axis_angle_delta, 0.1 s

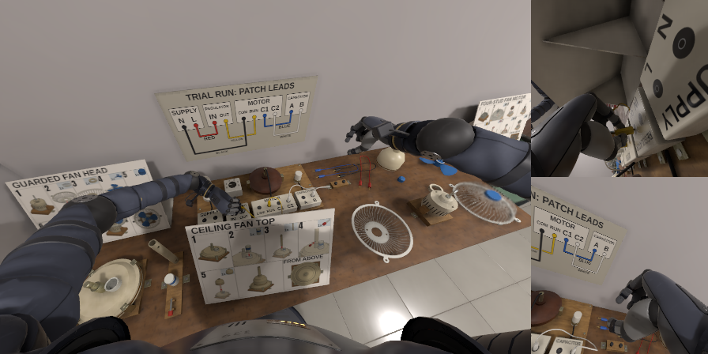R 536 -251 375, 30 26 -92, 95 0 31, 14, tips 15 26 125, 15 68 126, 7 43 74, -10 40 66, -21 39 60. L 499 101 73, 26 -75 -61, 90 41 -12, 0, tips 14 -39 122, 16 -59 126, 7 -45 63, -10 -43 56, -22 -42 51. Base. Head 0 50. Camera 124 0 715, 65 0 -76, 0 -100 0

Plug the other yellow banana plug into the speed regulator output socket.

right position: 0.3 0.0 -0.1; rotation: 0.00 1.00 0.06 0.2; gripper: 1.4; thumb: 0.0 0.0 0.0; index: 0.0 0.0 0.0; middle: 0.0 0.0 0.0; ring: 0.0 0.0 0.0; little: 0.0 0.0 0.0
left position: 0.0 -0.3 -0.7; rotation: 0.05 0.89 0.46 0.8; gripper: 0.0; thumb: 0.8 -3.0 -1.7; index: 0.8 4.1 -2.4; middle: 0.0 0.0 0.1; ring: 0.0 0.1 0.0; little: 0.0 0.0 0.0
base: 0.0 0.0 0.0
head: 0.0 -0.1
